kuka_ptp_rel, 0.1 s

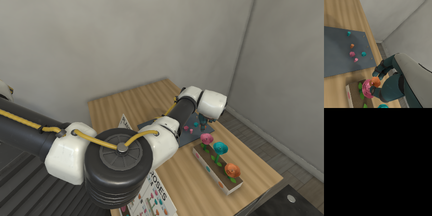R joints -6 72 84 80 -46 -12, 422 -598 217, -1 0 -100, 100 5 -1, 20, tips 15 29 125, 24 64 126, 6 65 125, -10 40 65, -21 39 59. Torso joints 449. Base. Camera -59 -620 697, 71 31 -63, 36 -93 -5

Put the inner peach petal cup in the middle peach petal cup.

PTP_REL {A1 0.12, A2 -0.11, A3 0.08, A4 -0.25, A5 -0.14, A6 0.15}
GRIP(17.5)
SET_base({forward -2.6, left -2.8, turn_left -2.54})
